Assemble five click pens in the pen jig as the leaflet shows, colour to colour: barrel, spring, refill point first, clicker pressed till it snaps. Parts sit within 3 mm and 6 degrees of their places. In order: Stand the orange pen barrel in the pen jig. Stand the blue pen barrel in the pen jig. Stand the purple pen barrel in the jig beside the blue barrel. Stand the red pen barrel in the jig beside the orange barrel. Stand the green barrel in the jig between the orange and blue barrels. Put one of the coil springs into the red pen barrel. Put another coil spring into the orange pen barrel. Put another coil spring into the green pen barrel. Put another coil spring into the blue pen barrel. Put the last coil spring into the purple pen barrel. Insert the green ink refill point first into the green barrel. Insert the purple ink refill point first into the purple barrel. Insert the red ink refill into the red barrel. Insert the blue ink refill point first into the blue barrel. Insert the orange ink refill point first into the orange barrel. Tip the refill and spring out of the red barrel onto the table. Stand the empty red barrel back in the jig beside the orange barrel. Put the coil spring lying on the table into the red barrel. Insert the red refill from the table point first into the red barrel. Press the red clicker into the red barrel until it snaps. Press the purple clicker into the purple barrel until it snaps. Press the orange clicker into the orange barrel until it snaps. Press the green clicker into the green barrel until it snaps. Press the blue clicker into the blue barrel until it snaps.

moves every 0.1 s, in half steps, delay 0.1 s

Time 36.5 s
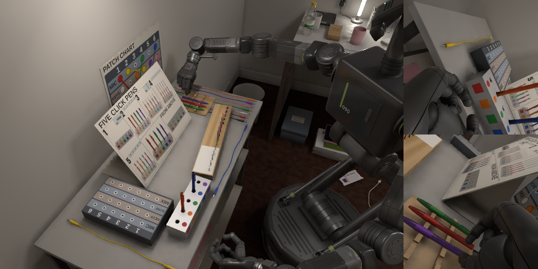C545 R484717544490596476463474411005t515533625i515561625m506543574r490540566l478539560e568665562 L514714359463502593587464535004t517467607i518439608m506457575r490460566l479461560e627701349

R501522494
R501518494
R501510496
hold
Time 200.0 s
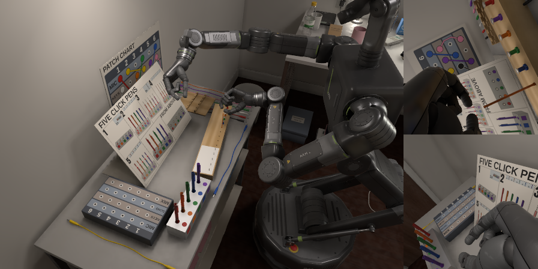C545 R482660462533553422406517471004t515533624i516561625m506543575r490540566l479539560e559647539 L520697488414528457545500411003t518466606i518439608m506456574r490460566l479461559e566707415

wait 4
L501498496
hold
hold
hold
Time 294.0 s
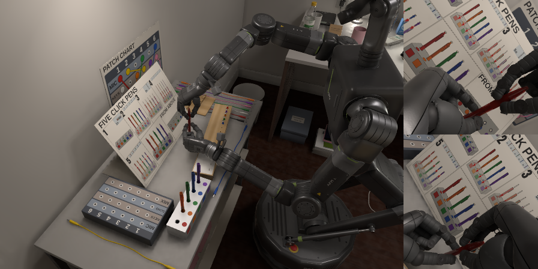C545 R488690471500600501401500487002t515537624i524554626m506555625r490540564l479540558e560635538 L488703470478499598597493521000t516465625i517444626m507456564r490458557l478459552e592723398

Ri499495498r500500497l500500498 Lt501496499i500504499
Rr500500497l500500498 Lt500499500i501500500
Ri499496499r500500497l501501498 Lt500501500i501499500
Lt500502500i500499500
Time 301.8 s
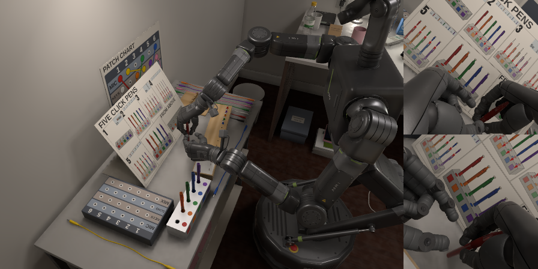C545 R487712470500600500401500487002t515538624i524555626m506556625r490540564l479539557e558647536 L491704456479525595597492524011t515472624i516435626m507457574r490460566l478461559e592721388

Rr500500497l500500498
Rl500500498
Ri499497499r500500497l500501498
R502488500
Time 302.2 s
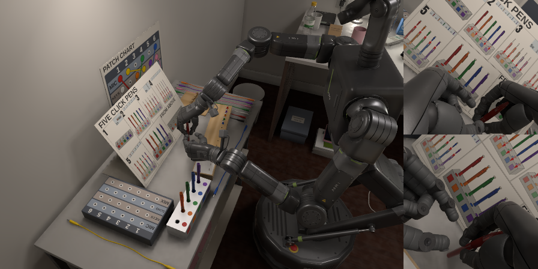C545 R487712470500600500401500487001t515538624i524553625m506555625r490540561l479540555e558647536 L491703456479525595597493524011t515472624i516435626m507457574r490460566l478461559e592721388

R502476500r500501498l500501498
R502464502
R502458502
R502460502m500497499r499501499e502474500
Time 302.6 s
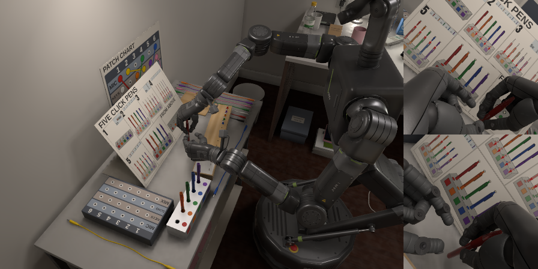C545 R487707470500600500401500488001t515538624i524554625m506555625r490541558l478541553e558645536 L491703456479525595597493524011t515472624i516435626m507457574r490460566l478461559e592721388

R502466500
R502474500
hold
hold
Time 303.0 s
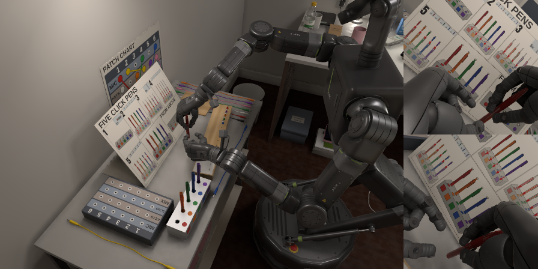C545 R487702470500600500401500487001t515538624i524554625m506555625r490542558l478541553e558641536 L491703456479525595597493524011t515472624i516435626m507457574r490460566l478461559e592721388

hold
R502496502497500504500
R503496505495500505500
R503498505495500505500
hold
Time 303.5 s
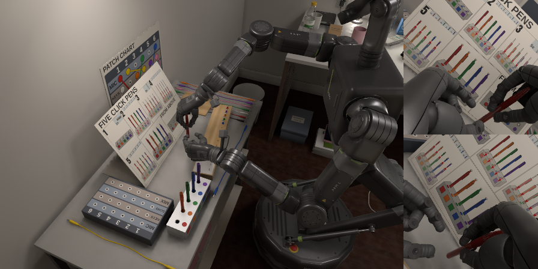C545 R487701470499600499401499487001t515538624i524554625m506555625r490542558l478541553e559641537 L491704456479525595597492524011t515472624i516435626m507457574r490460566l478461559e592721388

hold
hold
R502498500t500503499i499498499m500498499
Rt500499500i500499500m500499500
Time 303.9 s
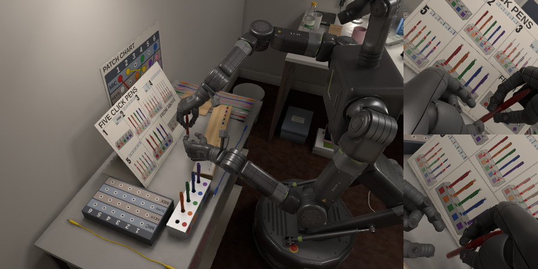C545 R487701470497600498401497487001t515538624i524554625m506555625r490542558l478541553e559641538 L491703456479525595597492524011t515472624i516435626m507457574r490460566l478461559e592721388

Ri500501500m500501500
Rt500499500i500502500m500502500
Rt500499500i500502500m500502500
Rm500502500
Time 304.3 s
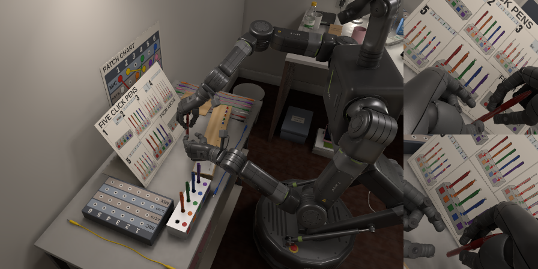C545 R487701470497600498401497487005t515536625i524556625m506557625r490542558l478541553e559641538 L491703456479525595597493524011t515472624i516435626m507457574r490460566l478461559e592721388

Ri500501500
Ri500501500r500500502l500500502
Ri500501500r500499505l500499504
Ri500501500r500500504
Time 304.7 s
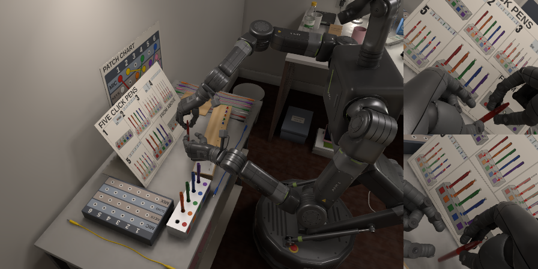C545 R487701470497600498401497487007t515536625i524557625m506558625r490542559l478541554e559641538 L491703456479525595597493524011t515472624i516435626m507457574r490460566l478461559e592721388

Rr500501503l500500503
R502506500r500500502l500500502
R502518500502500498500r500500502
R502532500
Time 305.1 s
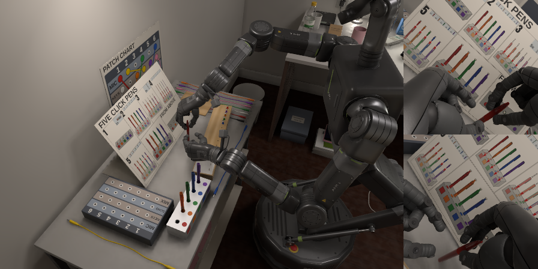C545 R487702470497600498401497487007t515536625i524558625m506559625r490542563l478540558e559642538 L491703456479525595597493524011t515472624i516435626m507457574r490460566l478461559e592721388

R502536500502498498500r500500501l501500501
R502534502502498498500r500499501
R502530502502500498500
R502524500502500498500r500499501l500499501
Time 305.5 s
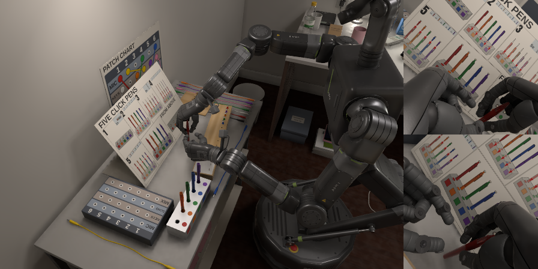C545 R487709470499600500401499486007t515536625i524558625m506559625r490541565l479540559e558645537 L491704456479525595597492524011t515472624i516435626m507457574r490460566l478461559e592721388

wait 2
Rr500500501
hold
Rt500503500i500497500m500497500
Rt500505500i500495500m500495500
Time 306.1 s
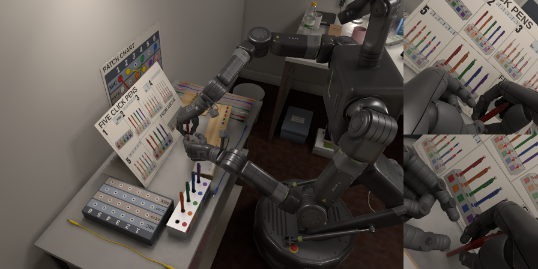C545 R487712470499600501401500486007t515536625i524558625m506559625r490540566l478539560e558647535 L491703456479525595597493524011t515472624i516435626m507457574r490460566l478461559e592721388

Rt500505500i500495500m500495500
Rt500502500m500499500
Rt501507498i499498499m500498499r500500499l501500499
Rt501509496i498498498m500497497r500500497l501500497
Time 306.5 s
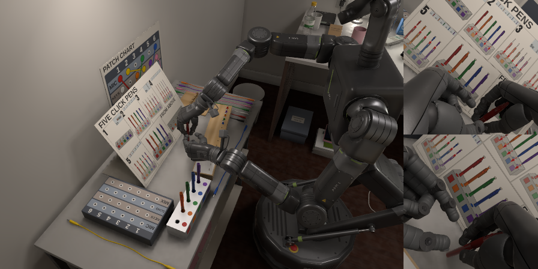C545 R487712470499600501401499486003t515537625i525554626m506555626r490540566l478539560e558647536 L491703456479525595597493524011t515472624i516435626m507457574r490460566l478461559e592721388

hold
Rt501509498i499494499m500494498r500500497l501500497
Rt500508498r500500497
Ri499494498l500500498
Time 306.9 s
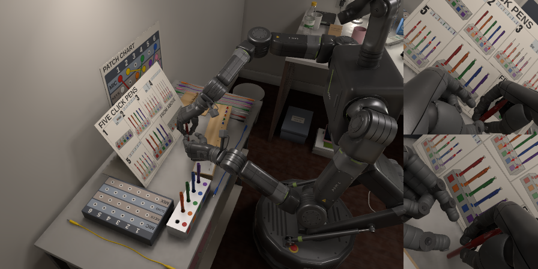C545 R487712470499600501401500486001t515539624i524555626m507556625r490540563l479539557e558647536 L491704456479525595597492524011t515472624i516435626m507457574r490460566l478461559e592721388

Rt500509497m499495498r500500497l500500498
hold
Ri499496499r500501498l500501498
hold
